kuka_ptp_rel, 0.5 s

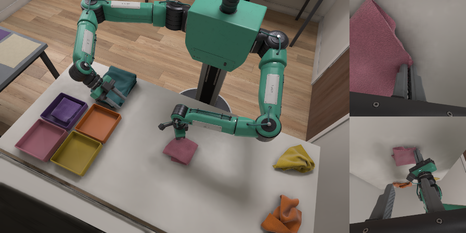R joints 99 66 -101 96 -41 68 -74, 577 -295 250, -3 74 -67, -100 -3 0, 43. L joints 77 15 -98 98 69 -83 29, 525 -18 21, 10 5 -99, -84 -54 -11, 3. Torso joints 609. Base. Camera 976 118 1049, -47 -17 -86, -41 91 4

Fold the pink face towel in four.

R: PTP_REL {A1 0.03, A2 0.08, A3 0.00, A4 0.13, A5 -0.03, A6 -0.04, A7 0.04}
L: PTP_REL {A1 1.28, A2 1.10, A3 1.51, A4 0.82, A5 2.60, A6 -1.01, A7 -2.88}
L: GRIP(3.3)
